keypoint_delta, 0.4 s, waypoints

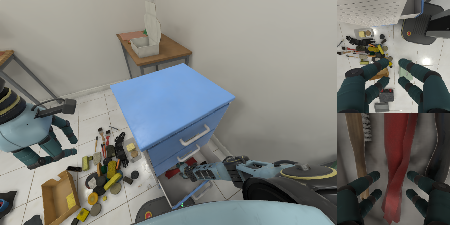R 97 931 242, -22 91 35, 49 41 -77, 44, tips 19 -30 131, 19 30 131, -19 30 131, -19 -30 131. L -260 268 117, 0 100 0, 43 0 -90, 16, tips 19 16 131, 19 -16 131, -19 -16 131, -19 16 131. Base. Head -15 49. Camera 1287, 0 75 66, 100 0 0

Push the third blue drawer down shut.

R519356471533538448543501431t500499500i500500499m500500499r500499500 L500500500503500496499500504t500500500i500500500m500500500r500500500 B500500500
